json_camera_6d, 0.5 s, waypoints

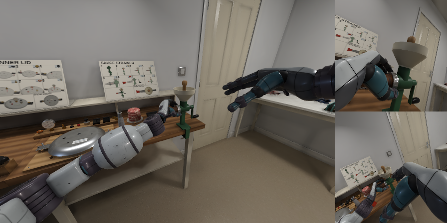R 204 -50 360, -75 37 54, 32 -51 80, 119, tips 21 -13 152, 30 130 154, 6 130 155. L 58 -15 728, 67 12 73, 36 81 -47, 52, tips 21 -20 153, 30 -93 155, 6 -91 154. Base. Head -4 23. Camera 1265, 0 -92 -39
{"right": {"position": [0.204, -0.050, 0.360], "rotation": [-0.572, -0.775, -0.268, 0.322, -0.513, 0.796], "gripper": 0.119, "thumb": [0.021, -0.013, 0.152], "index": [0.030, 0.130, 0.154], "middle": [0.006, 0.130, 0.155]}, "left": {"position": [0.058, -0.015, 0.728], "rotation": [0.649, -0.577, -0.496, 0.361, 0.807, -0.467], "gripper": 0.052, "thumb": [0.021, -0.020, 0.153], "index": [0.030, -0.093, 0.155], "middle": [0.006, -0.091, 0.154]}, "base": [0.000, 0.000, 0.000], "head": [-0.066, 0.403]}

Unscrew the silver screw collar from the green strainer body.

{"right": {"position": [0.204, -0.050, 0.360], "rotation": [-0.572, -0.775, -0.268, 0.322, -0.513, 0.796], "gripper": 0.119, "thumb": [0.021, -0.013, 0.152], "index": [0.030, 0.130, 0.154], "middle": [0.006, 0.130, 0.155]}, "left": {"position": [0.057, -0.015, 0.731], "rotation": [0.438, -0.893, -0.102, 0.423, 0.305, -0.853], "gripper": 0.037, "thumb": [0.023, -0.041, 0.150], "index": [0.029, -0.080, 0.153], "middle": [0.006, -0.085, 0.153]}, "base": [0.000, 0.000, 0.000], "head": [-0.065, 0.403]}
